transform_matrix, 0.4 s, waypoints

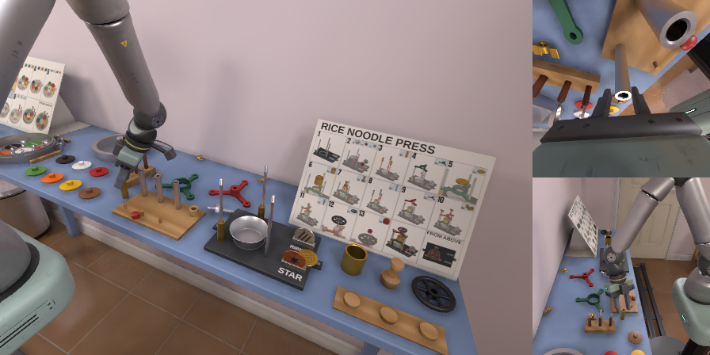R 392 85 61, -23 39 -89, -87 -50 0, 36. Base. Camera -41 -518 490, 80 31 -51, 41 -91 9
matrix: 0.444 -0.866 -0.229 0.392 -0.772 -0.500 0.393 0.085 -0.455 0.002 -0.891 0.061; gripper: 0.036
base: 0.000 0.000 0.000

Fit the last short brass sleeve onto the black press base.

matrix: 0.457 -0.859 -0.230 0.392 -0.765 -0.512 0.391 0.085 -0.454 -0.003 -0.891 0.056; gripper: 0.000
